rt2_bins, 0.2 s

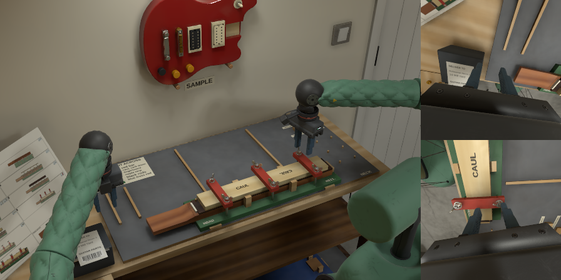R 659 -168 132, 0 0 -100, 98 18 0, 44. L 677 508 134, 0 0 -100, -1 -100 0, 38. Base. Camera -478 721 1150, 74 -35 -57, -44 -90 -1

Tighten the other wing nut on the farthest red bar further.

0 137 128 128 128 128 175 154 128 128 128 128 128 128 167 128 128 128
